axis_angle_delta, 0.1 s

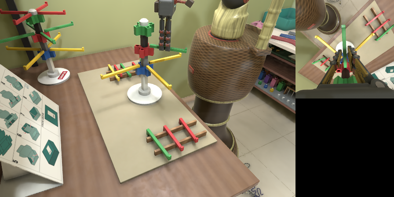R 415 148 290, -1 0 -100, 49 87 0, 22. Base. Camera 685 897 634, -20 -76 -62, -97 25 0

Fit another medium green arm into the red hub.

position: 0.0 0.0 0.8; rotation: 0.96 -0.24 -0.17 0.1
